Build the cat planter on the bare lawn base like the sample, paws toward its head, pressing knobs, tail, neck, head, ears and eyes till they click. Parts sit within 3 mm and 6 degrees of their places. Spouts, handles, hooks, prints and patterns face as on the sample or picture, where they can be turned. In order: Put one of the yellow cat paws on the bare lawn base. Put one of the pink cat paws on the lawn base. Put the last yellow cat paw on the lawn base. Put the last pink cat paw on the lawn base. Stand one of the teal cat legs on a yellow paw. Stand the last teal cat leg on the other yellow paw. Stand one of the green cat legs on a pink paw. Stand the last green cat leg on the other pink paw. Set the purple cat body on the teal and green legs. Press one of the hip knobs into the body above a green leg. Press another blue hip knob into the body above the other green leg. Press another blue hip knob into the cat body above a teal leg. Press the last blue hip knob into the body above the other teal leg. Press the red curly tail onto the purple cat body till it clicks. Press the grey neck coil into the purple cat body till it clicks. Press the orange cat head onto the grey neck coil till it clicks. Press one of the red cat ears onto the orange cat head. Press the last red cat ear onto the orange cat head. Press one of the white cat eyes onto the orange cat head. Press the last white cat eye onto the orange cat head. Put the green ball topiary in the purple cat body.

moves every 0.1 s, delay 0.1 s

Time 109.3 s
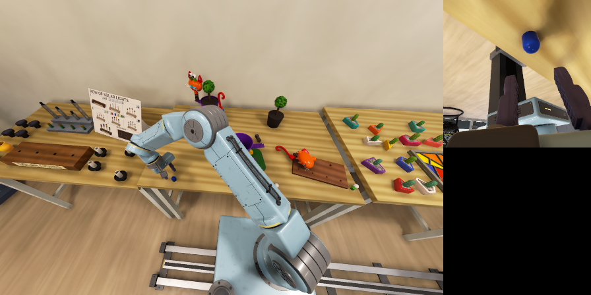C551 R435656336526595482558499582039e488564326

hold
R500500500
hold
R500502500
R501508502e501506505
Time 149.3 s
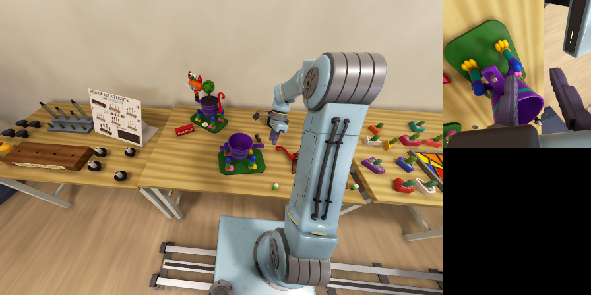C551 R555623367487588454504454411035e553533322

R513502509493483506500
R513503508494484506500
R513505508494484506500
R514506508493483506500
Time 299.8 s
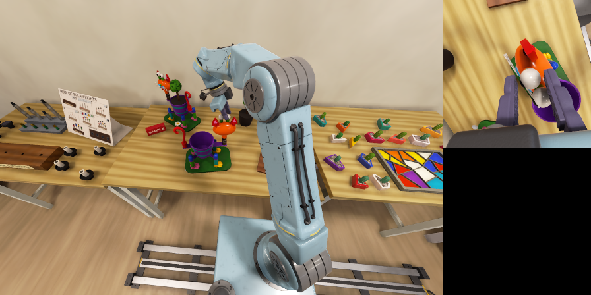C551 R505596381538591486472497404028e523533317

R513492524504501509507
R520503528506502513500
R520511527508502516500
R520515526508502517500
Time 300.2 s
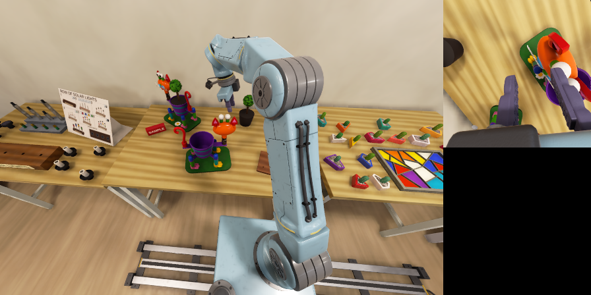C551 R512595392520598493470499405035e531533320

R520516526508502517500
R519517525508502517500
R519518524508502518500
R519518525508502518500
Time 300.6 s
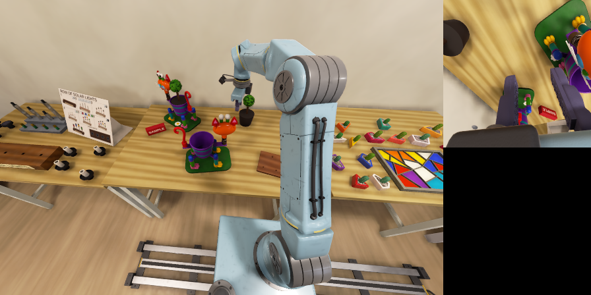C551 R519601402498600502467501406035e539534322

R520519525508503517500
R519519524508503517500
R518519523508502517500
R519519524508502517500e537515513
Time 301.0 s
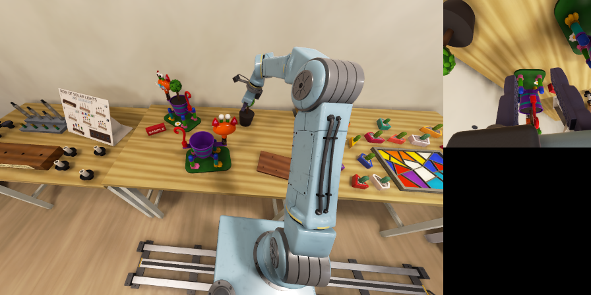C551 R527609413472595514462503407035e551537327

R518520524508502518500
R518520523508502517500
R517520523508502517500
R518521523508502518500
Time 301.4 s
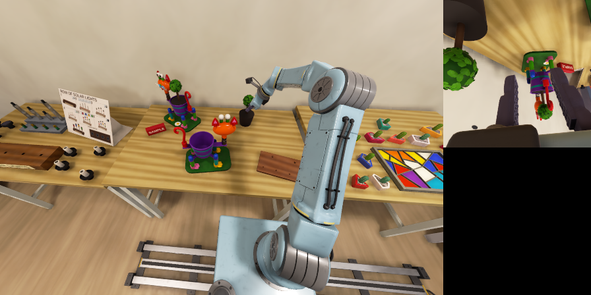C551 R535617423450583526458504409036e567545333

R518521523507502517500
R518521522507502517500
R516521522508502517500
R517521522508502517500
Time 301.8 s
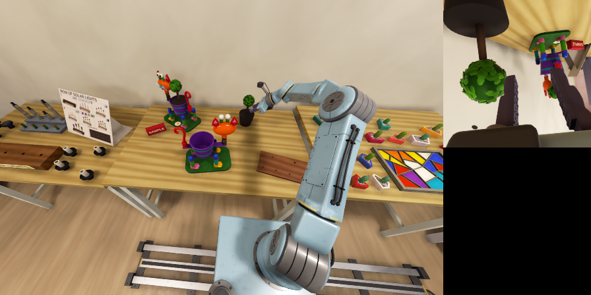C551 R544627434430561537454502411035e588564340

R516522522508502517500
R514524523508502517500
R510525523507502515500
R502521519504501509500
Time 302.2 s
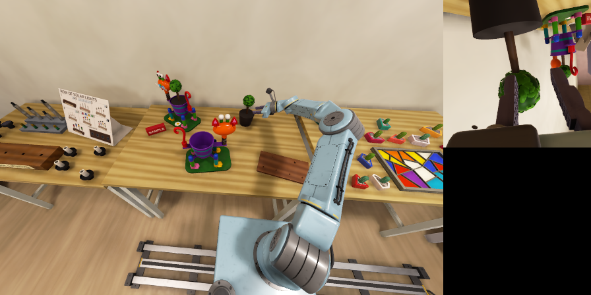C551 R550636443420540545451500413035e597582344

R495516513502501504500
R494509507
hold
hold
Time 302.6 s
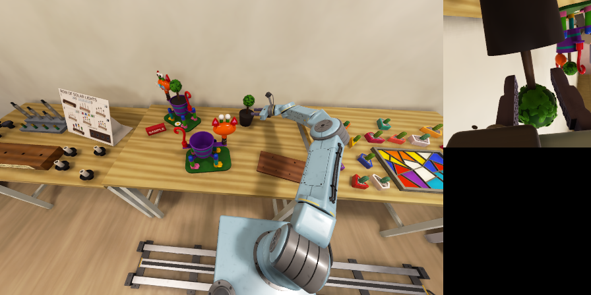C551 R549642448418534547450499413035e596594348

hold
R490503503
R481506506
R475510508
R478510508
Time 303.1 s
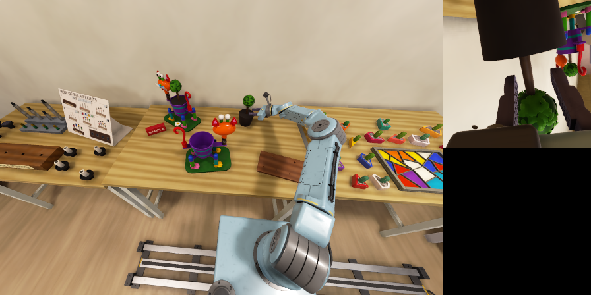C551 R544643450418534547450499413035e594595350

R482507506e491509506
R487505504
R493503501
hold
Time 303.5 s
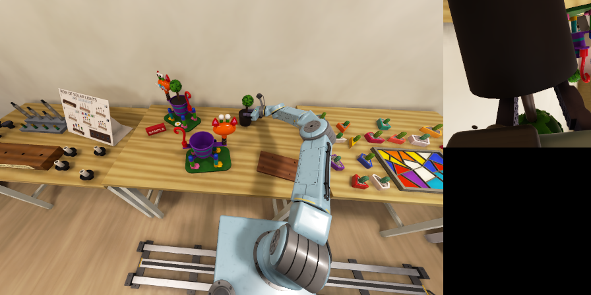C551 R537646452418534547450499413035e589599353

hold
R500500500500500500475
R500500500
hold
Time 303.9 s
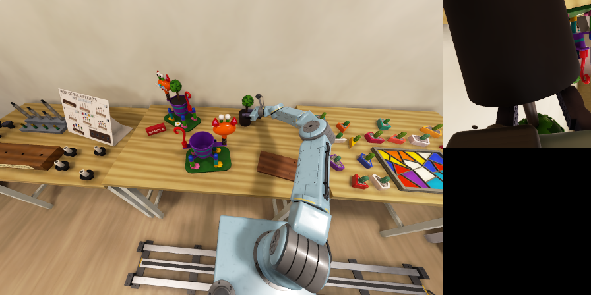C551 R536646452418534547450499413031e589599353

hold
hold
R500500500500500500495
R500500500500500500495
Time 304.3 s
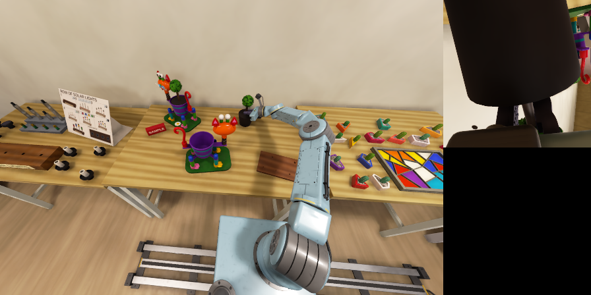C551 R536647452418534547450499413014e589599353

hold
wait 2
R500487500
R500475500501499499500
R499466498505497495500
